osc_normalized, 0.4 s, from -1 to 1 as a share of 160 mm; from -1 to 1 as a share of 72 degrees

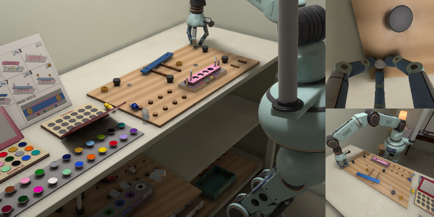R 597 -302 27, 0 0 -100, 60 80 0, 23, tips 0 -19 147, 17 10 147, -18 10 147. Base. Camera -527 1275 779, 56 -66 -50, -77 -64 -1

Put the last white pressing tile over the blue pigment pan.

[0.000, 0.000, 0.000, 0.000, 0.000, 0.000, 0.88, 0.000, 0.015, -0.002, -0.013, -0.005, -0.001, 0.014, -0.008, -0.002, 0.000, 0.000, 0.000]
